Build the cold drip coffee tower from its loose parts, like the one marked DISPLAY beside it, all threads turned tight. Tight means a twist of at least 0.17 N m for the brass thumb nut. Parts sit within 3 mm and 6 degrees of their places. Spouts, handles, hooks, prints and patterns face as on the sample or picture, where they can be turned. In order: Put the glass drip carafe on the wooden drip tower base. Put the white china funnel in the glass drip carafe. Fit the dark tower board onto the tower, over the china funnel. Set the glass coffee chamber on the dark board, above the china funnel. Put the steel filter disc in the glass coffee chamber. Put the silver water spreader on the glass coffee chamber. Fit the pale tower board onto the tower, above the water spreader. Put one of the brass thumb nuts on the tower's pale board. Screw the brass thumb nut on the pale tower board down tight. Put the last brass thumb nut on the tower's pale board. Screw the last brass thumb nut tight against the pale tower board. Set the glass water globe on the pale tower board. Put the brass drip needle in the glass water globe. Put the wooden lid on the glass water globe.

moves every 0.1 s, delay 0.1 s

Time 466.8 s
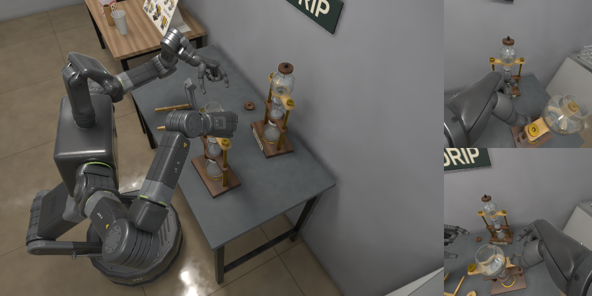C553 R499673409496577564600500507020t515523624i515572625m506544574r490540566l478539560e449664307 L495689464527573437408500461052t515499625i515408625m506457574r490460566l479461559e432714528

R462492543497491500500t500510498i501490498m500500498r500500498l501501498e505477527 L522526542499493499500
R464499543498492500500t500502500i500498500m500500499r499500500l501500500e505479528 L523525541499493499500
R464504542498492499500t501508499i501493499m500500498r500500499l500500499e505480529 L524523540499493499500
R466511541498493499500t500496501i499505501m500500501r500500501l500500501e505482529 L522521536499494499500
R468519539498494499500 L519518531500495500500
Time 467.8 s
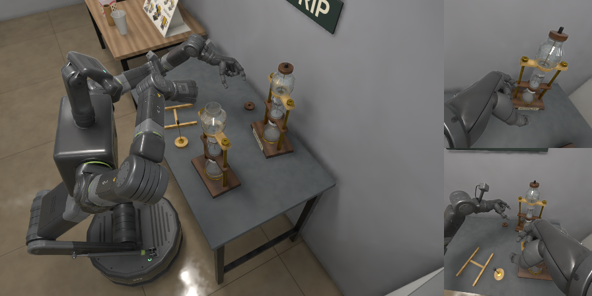C553 R466684450483582554596501529016t515525624i515569625m506543574r490540566l479539560e454645337 L514710496538571440416500446052t515499625i515408625m506457574r490460566l479461559e419727535

R482545522499499499500
R485547519e507499537
R487548516499501499500e507501539 L499499498
R488549514498501500500e510507539
R489549512e513513540
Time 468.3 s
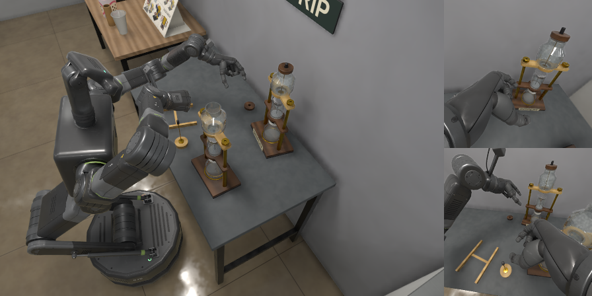C553 R457708461484584552595500530017t515525624i515569625m506543574r490540566l479539560e457643355 L515710497539570441416500445052t515499625i515408625m506457574r490460566l479461559e419727535

R491547509499501500500e518521536
R492542506499502499500e525532531
R494533504e526536522
R496522503e518528515
R498512501e510517508
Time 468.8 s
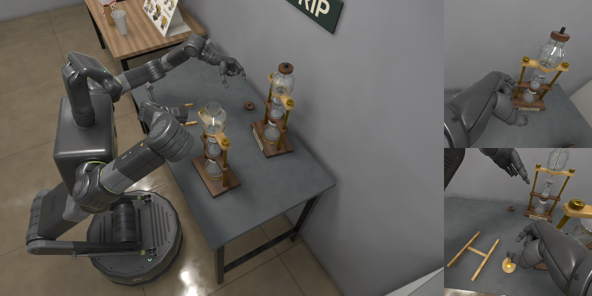C553 R453731466485585550596500528017t515525624i515569625m506543574r490540566l479539560e467655372 L515710497539571441416500445052t515499625i515408625m506457574r490460566l479461559e419727535

Re505509504
hold
R499499499
hold
hold
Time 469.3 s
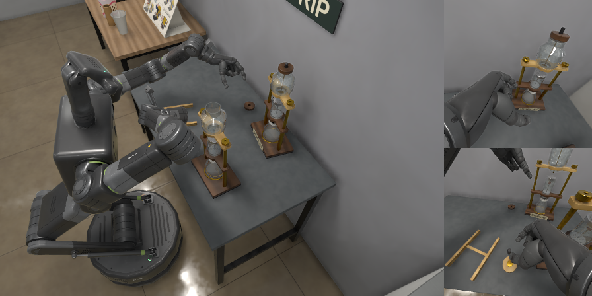C553 R453734467485585550596500528017t515525624i515569625m506543574r490540566l479539560e470660374 L514710497539570441416500445052t515499625i515408625m506457574r490460566l479461559e419727535

hold
R500498498 L500498497
R500498497 L500498496
hold
hold
hold
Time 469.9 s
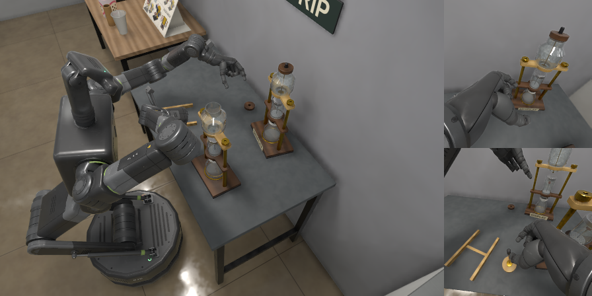C553 R453734466485585550596500528017t515525624i515569625m506543574r490540566l479539560e470660373 L515710496539570441416500445052t515499625i515408625m506457574r490460566l479461559e419727535

hold
Re508513498
Re517531497
Re523543495
Re520546497
Re518548498
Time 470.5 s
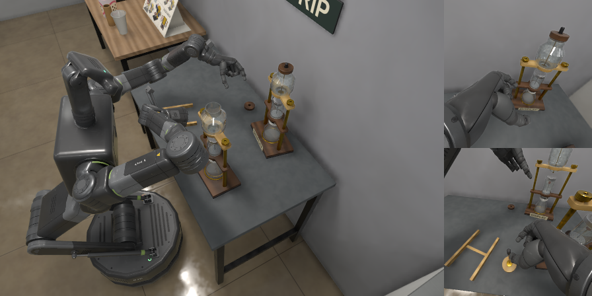C553 R453734466485585550596500528017t515525624i515569625m506543574r490540566l479539560e476669372 L515709496539570441416500445052t515499625i515408625m506457574r490460566l479461559e420727535

Re515550500
Re511547501
Re508549503
Re505550505
Re501550507
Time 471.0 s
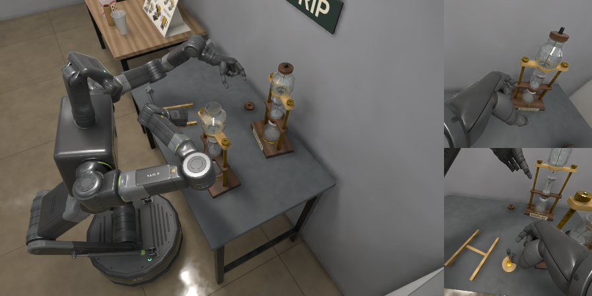C553 R453734466485585550596500528017t515525624i515569625m506543574r490540566l479539560e482693371 L515710496539570441416500445052t515499625i515408625m506457574r490460566l479461559e419727535

Re498549508
Re494548510
Re493543510
hold
hold
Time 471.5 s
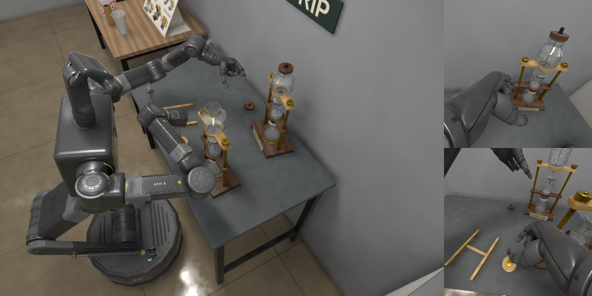C553 R453734466485585550596500528017t515525624i515569625m506543574r490540566l479539560e481717375 L515710496539570441416500445052t515499625i515408625m506457574r490460566l479461559e420727535

hold
R499499499
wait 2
R499502500500501500500
R498507502
R497512505
